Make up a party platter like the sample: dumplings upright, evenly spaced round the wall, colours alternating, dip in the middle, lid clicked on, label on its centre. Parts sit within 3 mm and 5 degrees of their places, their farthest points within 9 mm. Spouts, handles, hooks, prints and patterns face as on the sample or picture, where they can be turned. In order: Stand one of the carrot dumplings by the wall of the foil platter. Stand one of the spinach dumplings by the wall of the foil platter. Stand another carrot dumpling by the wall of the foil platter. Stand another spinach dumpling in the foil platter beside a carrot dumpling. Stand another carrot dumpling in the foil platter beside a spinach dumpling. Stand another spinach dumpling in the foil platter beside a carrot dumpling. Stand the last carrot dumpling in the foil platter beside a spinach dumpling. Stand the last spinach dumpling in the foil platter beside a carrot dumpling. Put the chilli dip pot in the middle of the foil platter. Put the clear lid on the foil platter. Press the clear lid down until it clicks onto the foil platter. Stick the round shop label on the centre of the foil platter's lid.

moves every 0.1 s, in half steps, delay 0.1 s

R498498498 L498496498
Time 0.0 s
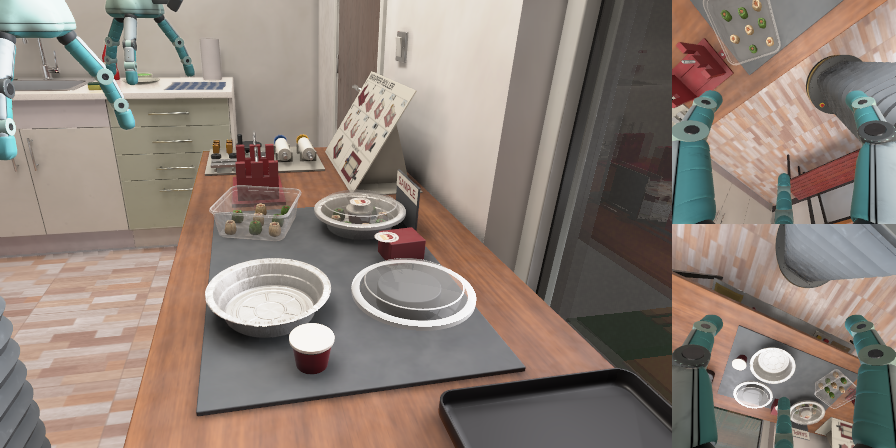C524 R423528374500600500488500599142t500418647i571541647m429541647e430483305 L414524469500600500512500401142t500582647i571459647m429459647e347454491

B503500501
B510501505
B520502511
B530503516
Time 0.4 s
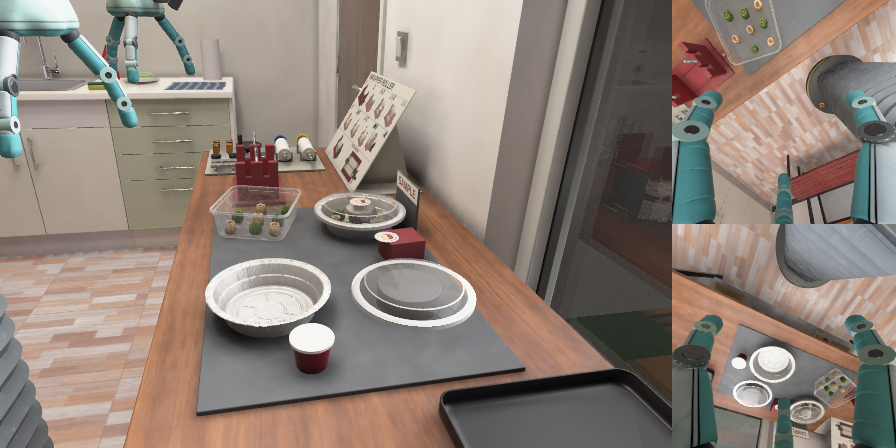C524 R426527375500600500486500599142t500418647i571541647m429541647e435483308 L415523471500600500514500401142t500582647i571459647m429459647e350454492

B538504519
B544505522
L500500498 B548506525
B550506526
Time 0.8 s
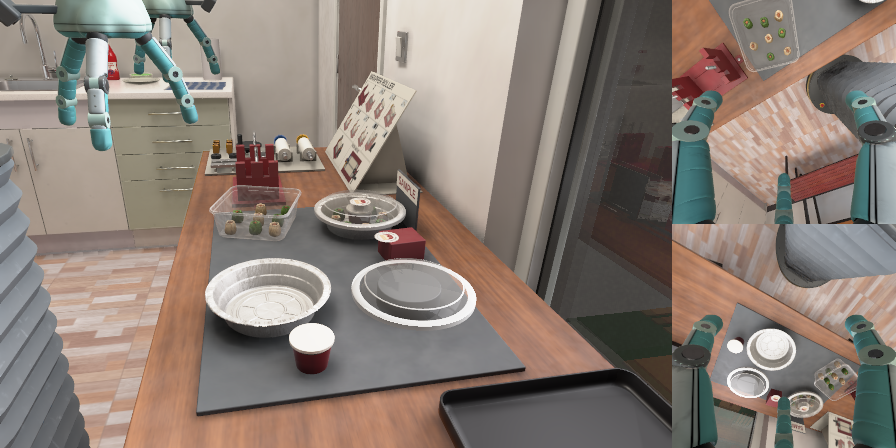C524 R445528387499600500480500598142t500418647i571541647m429541647e457483319 L428524481499600500520500402142t500582647i571459647m429459647e360454498

B549505525
B545505523
B540505521
B534504518
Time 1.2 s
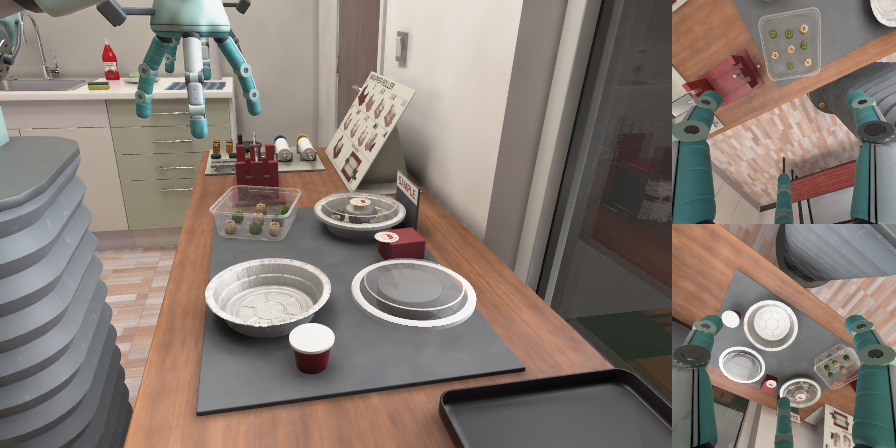C524 R462528400499600500473500596142t500418647i571541647m429541647e479483333 L438524493500600500527500404142t500582647i571459647m429459647e369454505

B525502513
B515501508
hold
hold
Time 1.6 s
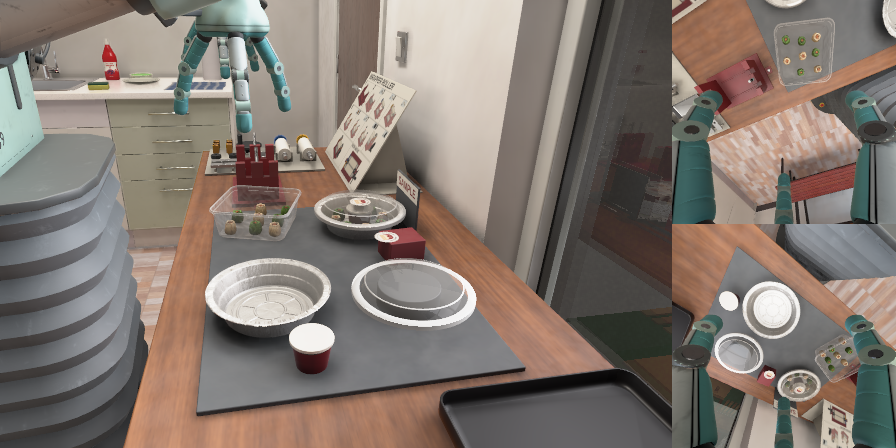C524 R469528405499600500471500596142t500418647i571541647m429541647e487483338 L442524498499600499530500405142t500582647i571459647m429459647e372454507

R493496495
hold
hold
hold
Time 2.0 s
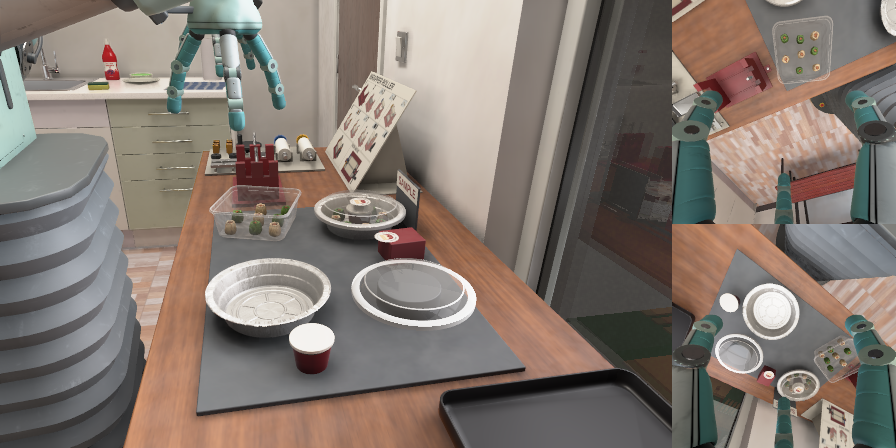C524 R467527404500600500471500596142t500418647i571541647m429541647e487483338 L441524497500600500530500404142t500582647i571459647m429459647e372454507

hold
hold
hold
hold
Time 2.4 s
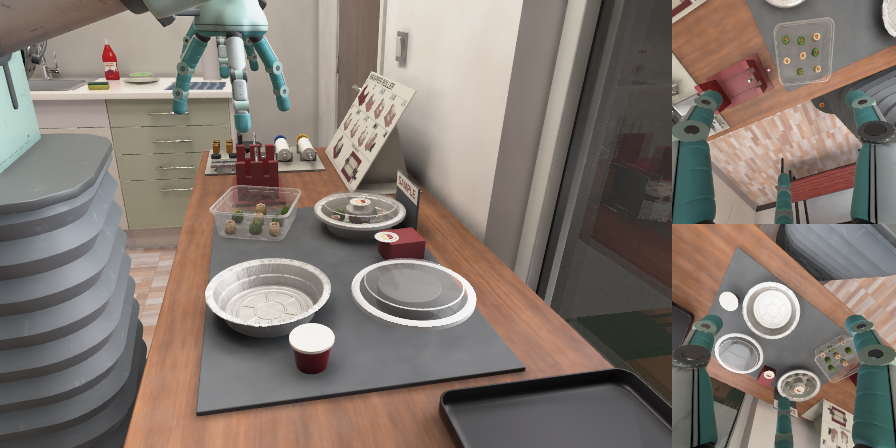C524 R468528405500600500471500596142t500418647i571541647m429541647e487483339 L442524497500600500530500404142t500582647i571459647m429459647e372454507

hold
hold
R499498484
R498498465
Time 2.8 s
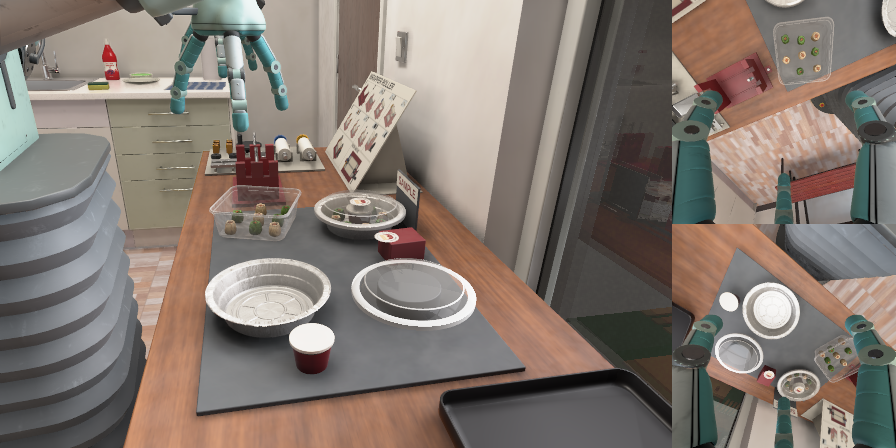C524 R468528405500600500471500596142t500418647i571541647m429541647e487483339 L442524497500600500530500405142t500582647i571459647m429459647e372454507

R496498432
R494498403
R493498377
R493498362
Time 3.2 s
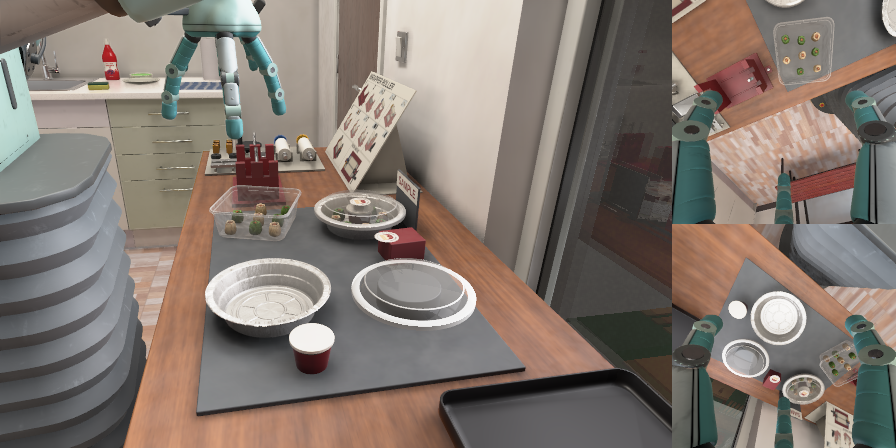C524 R467528391500600500471500596142t500418647i571541647m429541647e487484325 L442524497500600500530500404142t500582647i571459647m429459647e372454507

R494498356
R495498355
R495498355
R493496354
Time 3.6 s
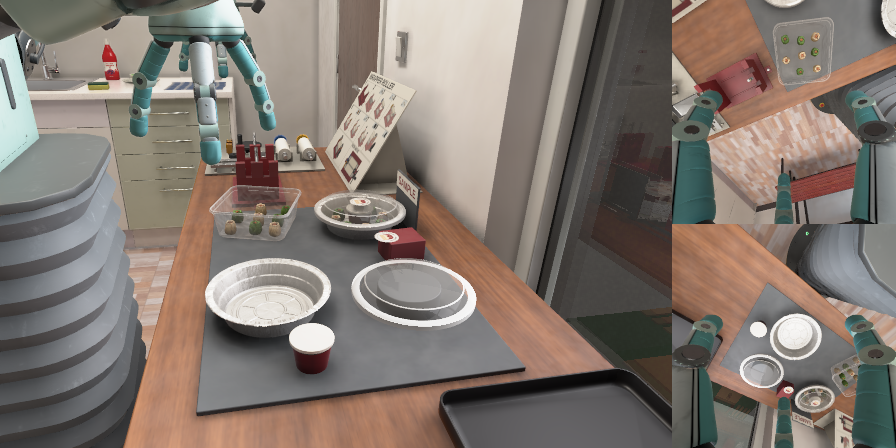C524 R467528367500600500471500596142t500418647i571541647m429541647e481486300 L442524497500600500530500405142t500582647i571459647m429459647e372454507

R493498354
R493498354
R495498355
R494498356
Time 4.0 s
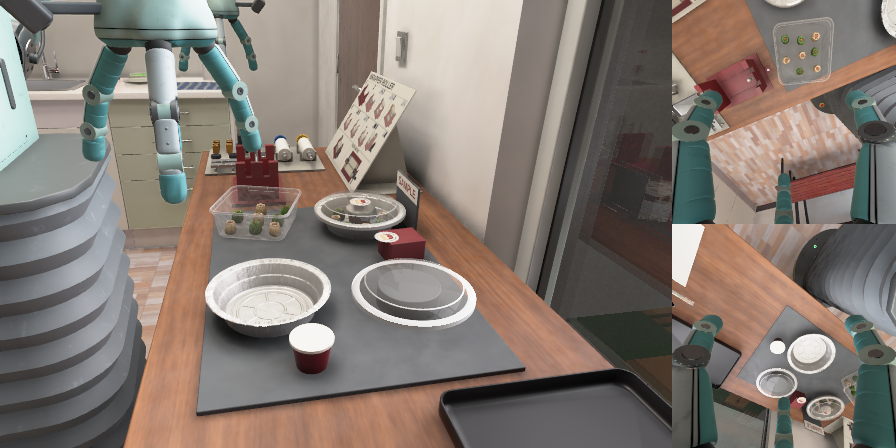C524 R466528345500600501471499596142t500418647i571541647m429541647e472489281 L442524497500600500530500405142t500582647i571459647m429459647e372454507

R493498364
R493498377
R494498403
R496498434
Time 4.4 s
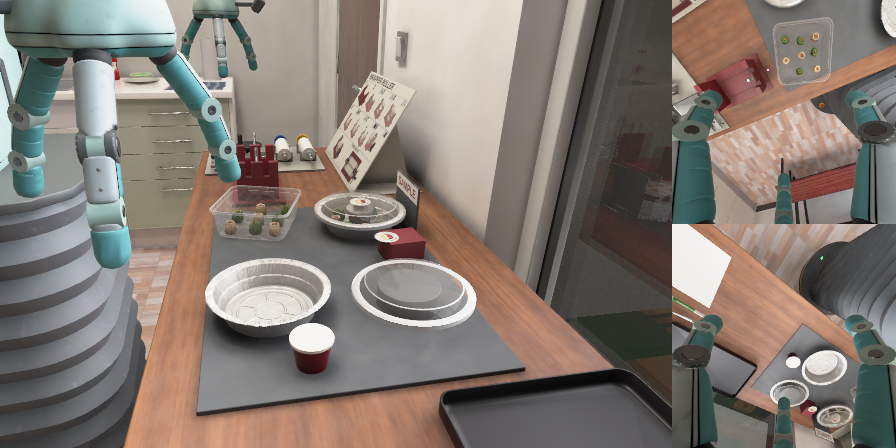C524 R466528321500600501471499596142t500418647i571541647m429541647e450496258 L442524497500600500530500405142t500582647i571459647m429459647e373454507

R496498465
R499498486
hold
hold
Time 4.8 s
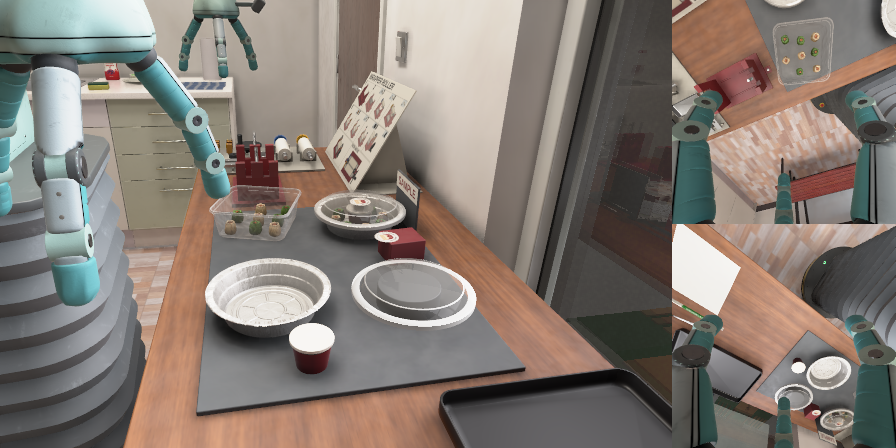C524 R466528316500600500471500596142t500418647i571541647m429541647e446498255 L442524497500600500530500405142t500582647i571459647m429459647e373454507

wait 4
R496496501
hold
R496494499
R496496499
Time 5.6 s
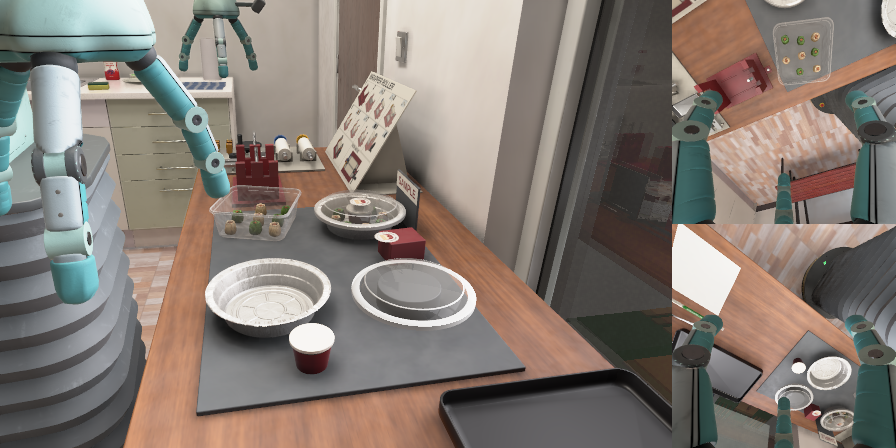C524 R466528316500600500471500596142t500418647i571541647m429541647e446498256 L442524497500600500530500404142t500582647i571459647m429459647e373454507

hold
hold
R498498500 L498502498t500492500i493504500m507504500
L501508496t500488500i489506500m511506500
L503512493t500489500i490506500m510506500
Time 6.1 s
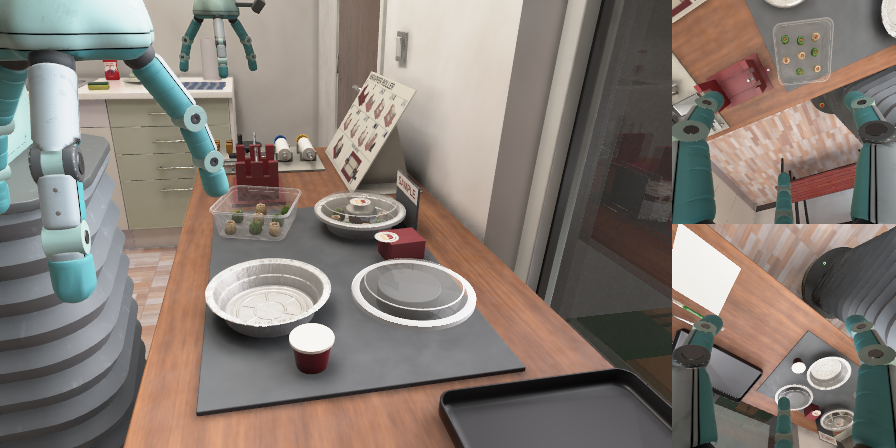C524 R465527316500600500471500596142t500418647i571541647m429541647e446498256 L442524496500600500530500405134t500575647i565463647m435463647e373454507

L503512493t500491500i491505500m509505500
L501508494t500494500i490506500m510506500
Lt500495500i490506500m510506500
Lt500495500i491505500m509505500
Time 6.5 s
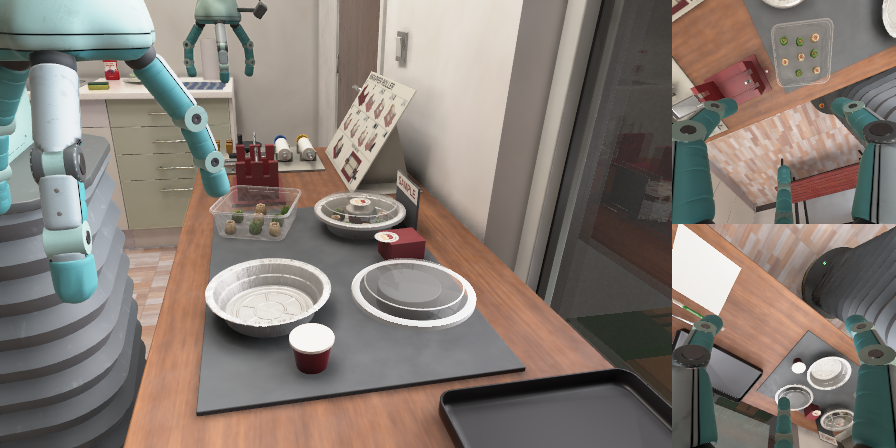C524 R466527316500600500471500596142t500418647i571541647m429541647e446498256 L443526496500600500530500405113t500566647i555468647m445468647e374455508

Lt500493500i490506500m510506500
Lt500492500i490506500m510506500
Lt500492500i490506500m510506500
Lt500492500i490506500m510506500
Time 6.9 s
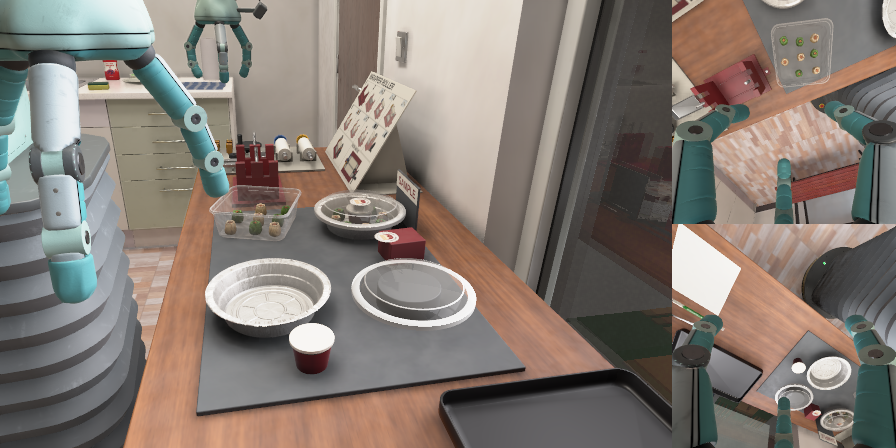C524 R465527316500600500471500596142t500418647i571541647m429541647e446498255 L443526495500600500530500405090t500558647i543475647m457475647e374455508

Lt500492500i490506500m510506500
L496496501t500492500i489506500m511506500
Lt500491500i489506500m511506500
Lt500489500i489506500m511506500
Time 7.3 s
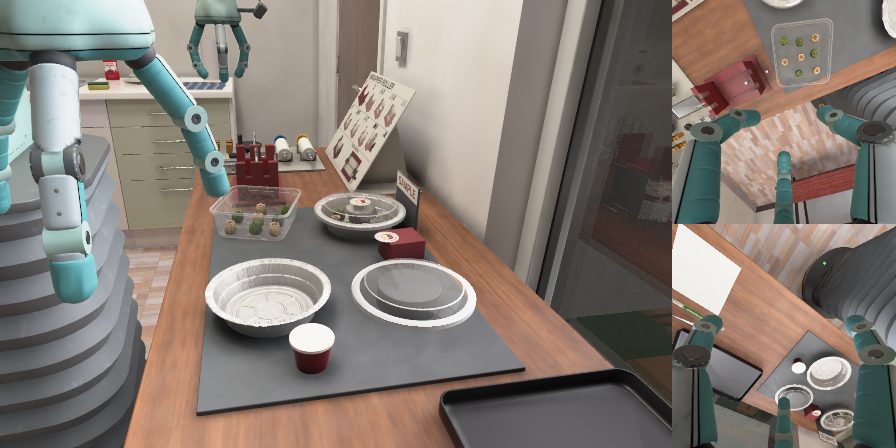C524 R466527316500600500471500596142t500418647i571541647m429541647e446498255 L443526496500600500530500404066t500548647i532482647m468482647e374455508

Lt500488500i489506500m511506500
Lt500487500i495503500m505503500
Lt500487500i495503500m505503500
Lt500487500
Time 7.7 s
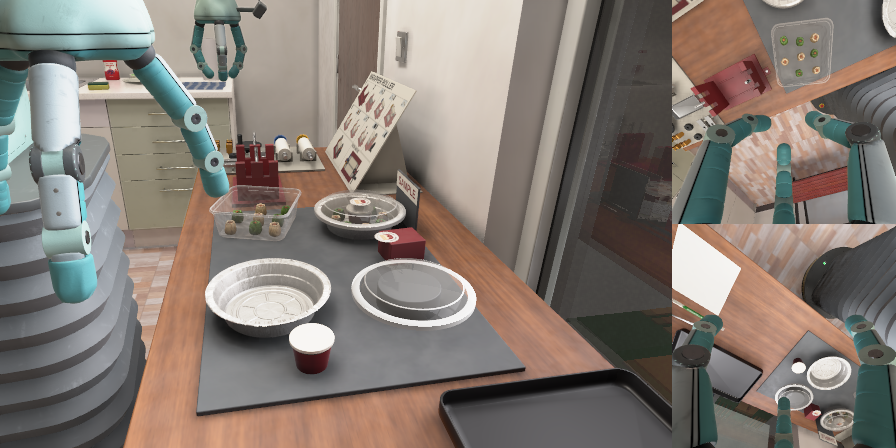C524 R466527316500600500471500596142t500418647i571541647m429541647e446498255 L442526496500600500530500404040t500534647i522487647m478487647e374455508

Lt500497499i493504498m507504498
L496498501t500490496i485509493m515509493
L493496507500498498500t500496498i496503498m504503498
L487496514t500489497i492505496m508505496
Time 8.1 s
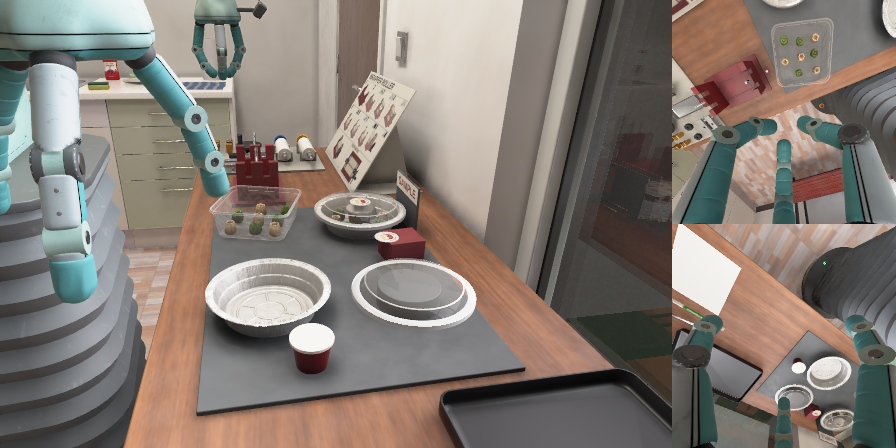C524 R466527316500600500471500596142t500418647i571541647m429541647e446498256 L442526496500600500530500405018t500523645i512493644m488493644e374455508

L481496523499494496500t500501502i508495503m492495503
L476498532499494494500t500502502e468510508
L470498539500492492500e457512510
L465500544500490492500i504498502m496498502e451516511
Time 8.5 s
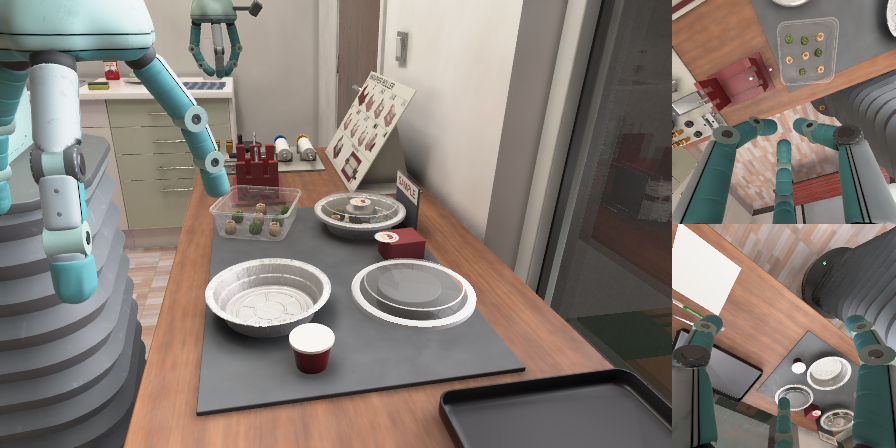C524 R466527316500600500471500596142t500418647i571541647m429541647e446498256 L440526500502600499533499405024t500521646i516490645m484490645e370456509

L461504548498488491500e444522514
L456508551496488489500e438530517
L452514550496490489500e434538518
L450522548494490489500e433548520
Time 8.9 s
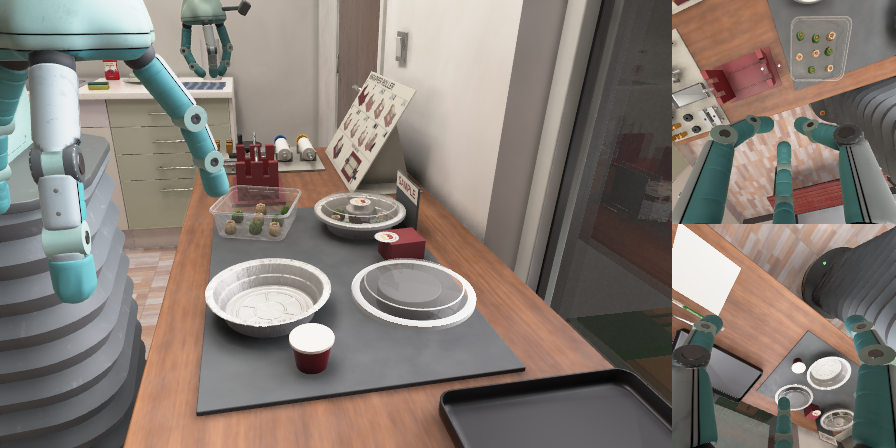C524 R466527316500600500471500596142t500418647i571541647m429541647e446498255 L434527508508600498539495408028t500522646i519489647m481489647e360460511

L451530544492490488500e435556520
L456538539490492488500
L462544531488496488500
L469554523488498486500
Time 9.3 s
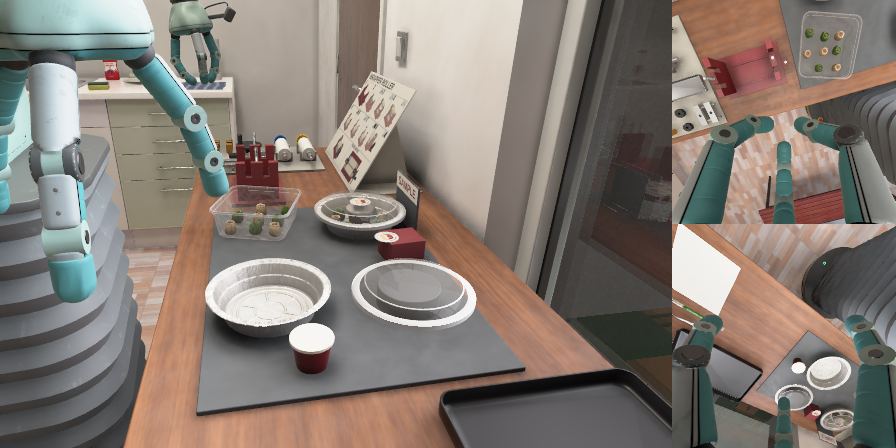C524 R465527316500600500471500596142t500418647i571541647m429541647e446498256 L426532515516599494543487410028t500522646i519489647m481489647e348469515

L477560514486502485500e459588525
L489564502486504487500e470596527
L502566490486508487500e485600528
L514568480488512488500e497598526
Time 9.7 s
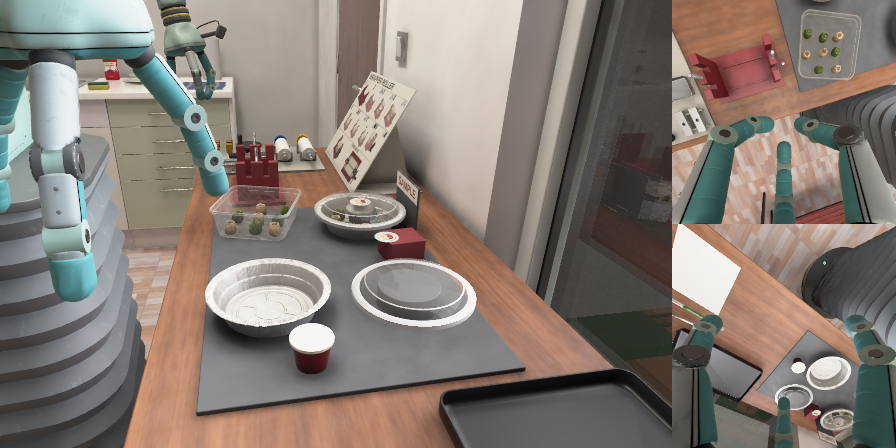C524 R465527316500600500471500596142t500418647i571541647m429541647e446498256 L423544517525596484540475412028t500522646i519489647m481489647e339488520

L526566470488518488500e509598526
L536562460490522488500e524592525
L546554450490524486500e538590525
L552548443494526487500e549580521
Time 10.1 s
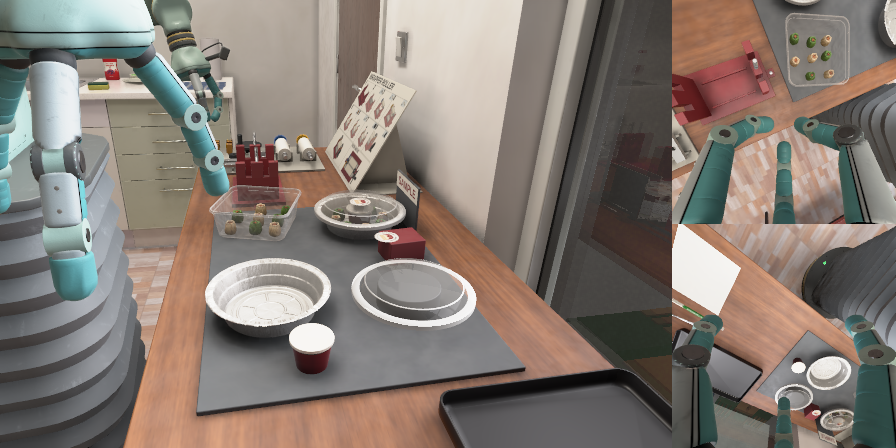C524 R466527316500600500471500596142t500418647i571541647m429541647e446498256 L429555511529592475527467410028t500522646i519489647m481489647e341503524

L559540438496530487500e559570519
L561534434498532489500e568560519
Re500496502 L562526432500532490500e573548514
L559518434504532489500e577538512
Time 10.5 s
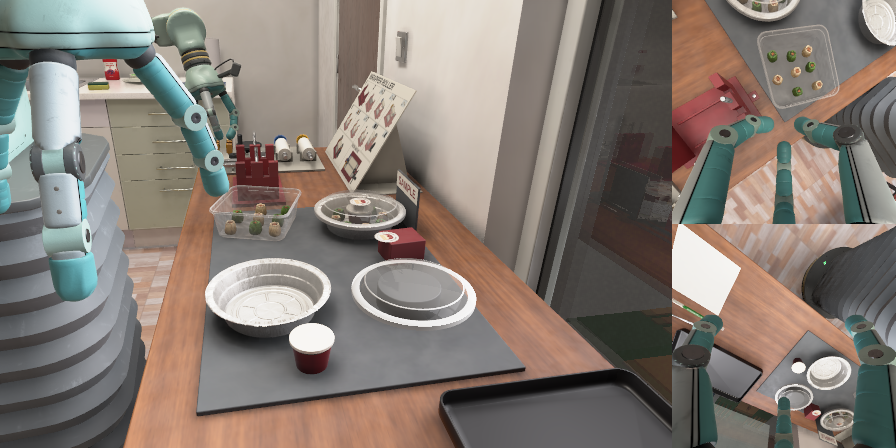C524 R466527316500600500471500596142t500418647i571541647m429541647e446498256 L438561502530590468511464407028t500522646i519489647m481489647e349512526

L557510435506532489500e575526510
L552504439508532489500e574514508
L547500444510530492500e572502505
L542498449512528492500e569498503
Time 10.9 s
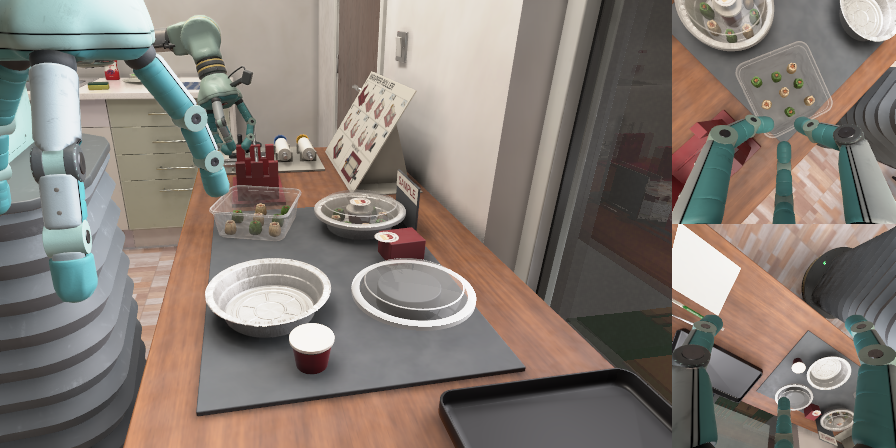C524 R466527316500600500471500596142t500418647i571541647m429541647e446498255 L449564490529589466489468406028t500522646i519489647m481489647e364517528

L537496454512524492500e565494500
L532496459511522494500e559492499
L527494466509520494500e551490497
L522492472509516496500e543488498
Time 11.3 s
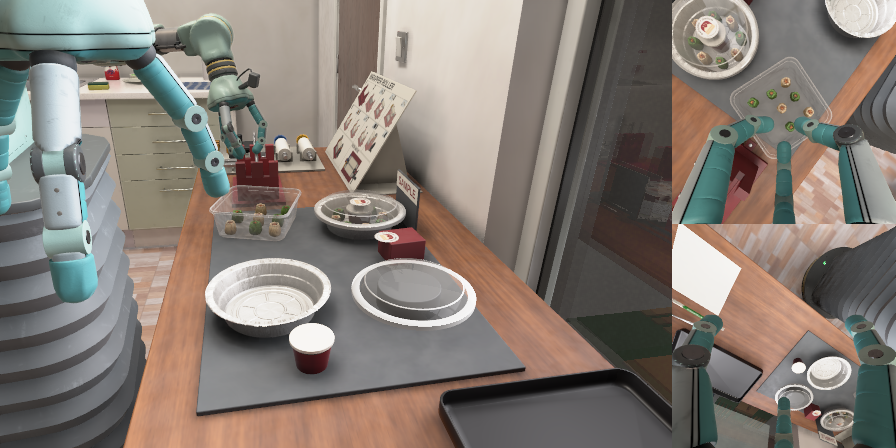C524 R466527316500600500471500596142t500418647i571541647m429541647e446497255 L455563483528591468475475407028t500522646i519489647m481489647e373515528

L516492479509514496500e535486498
L511494484507510497500
L506496489505508497500
L503496493502504498500
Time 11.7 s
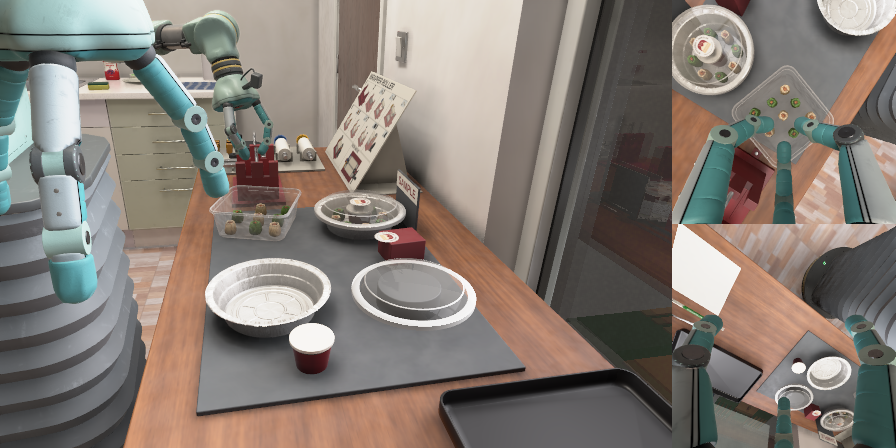C524 R466527316500600500471500596142t500418647i571541647m429541647e446498255 L458563480527591470469479407028t500522646i519489647m481489647e377514528

hold
hold
hold
L496514501
L496532501
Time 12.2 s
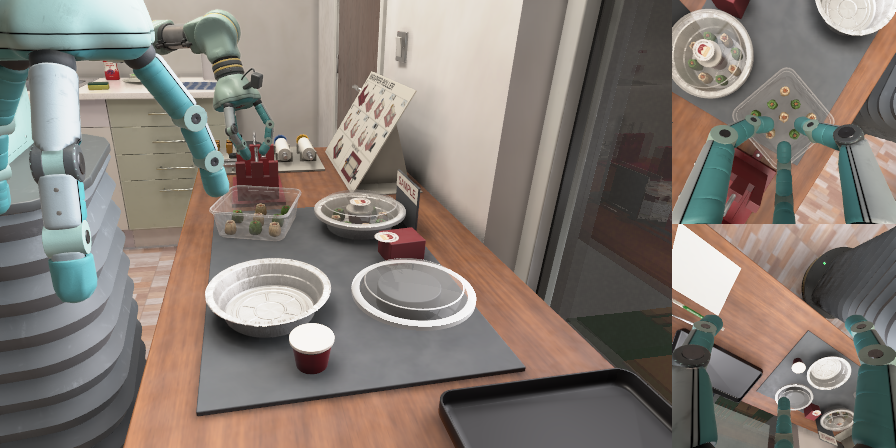C524 R466527316500600500471500596142t500418647i571541647m429541647e446498255 L458563480528591470467480408028t500522646i519489647m481489647e378514528

L496564501
L496586501
L496584501
L496566501
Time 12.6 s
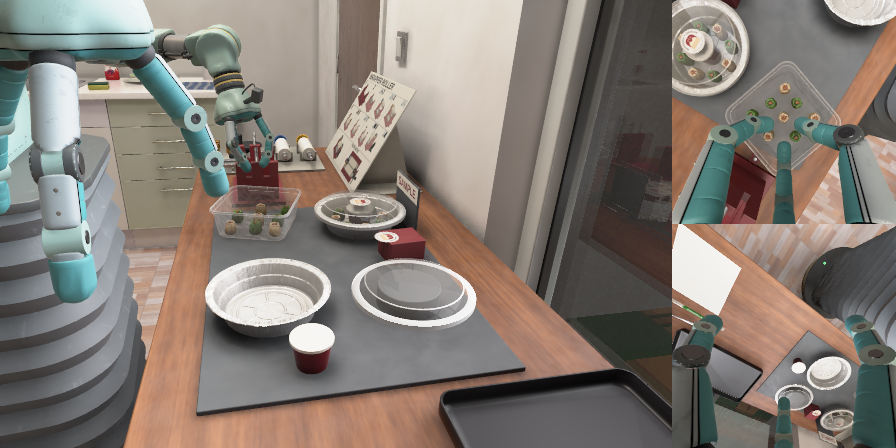C524 R466527316500600500471500596142t500418647i571541647m429541647e446498255 L458574480527591470467480408028t500522646i519489647m481489647e378518528

L496536501
hold
hold
L498498500
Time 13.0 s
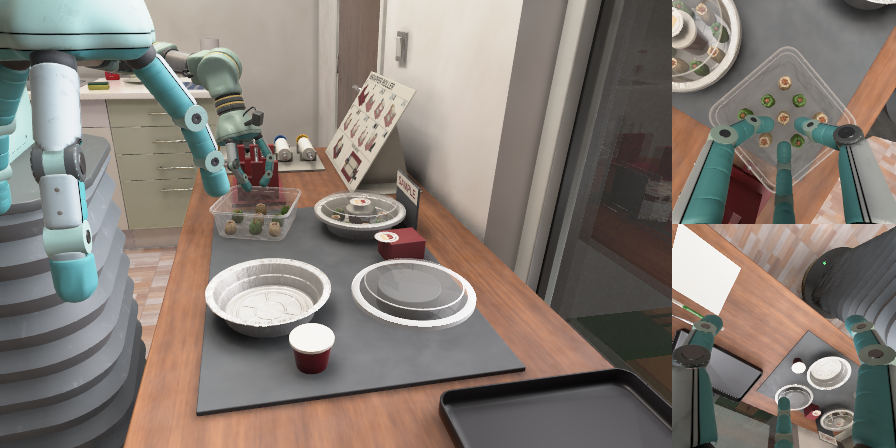C524 R466527316500600500471500596142t500418647i571541647m429541647e446498255 L458580480528591470467480408028t500522646i519489647m481489647e378520528

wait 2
L500510498
L501524496
L503544494
L505558493
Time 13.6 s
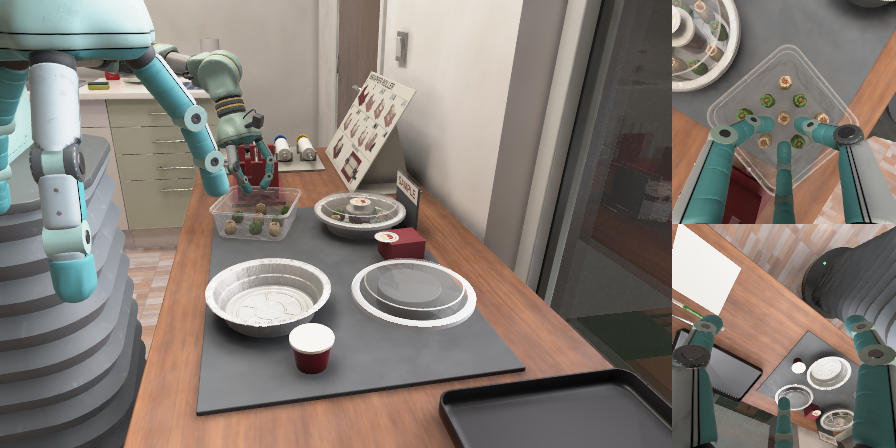C524 R466527316500600500471500596142t500418647i571541647m429541647e446498255 L458583480528591470467480408028t500522646i519489647m481489647e378521527

L507566493
L507564493
L505550495
L501534494
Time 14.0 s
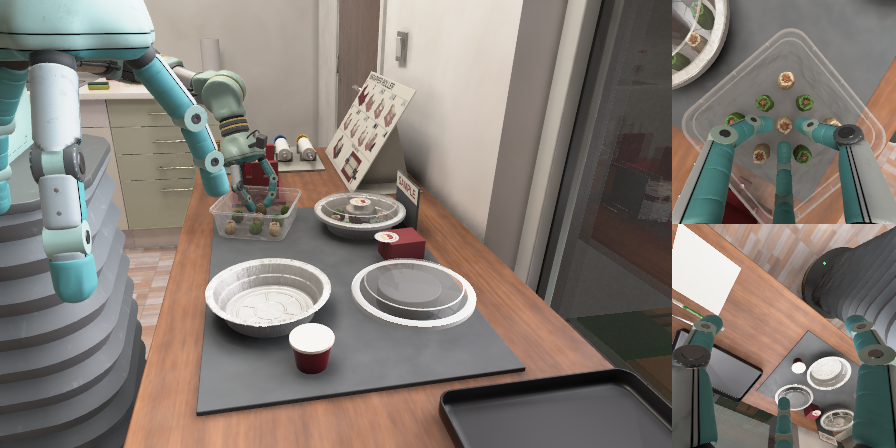C524 R466527316500600500471500596142t500418647i571541647m429541647e446498255 L459594479527591470467480408028t500522646i519489647m481489647e381526527

L499518496
L498506498
hold
hold
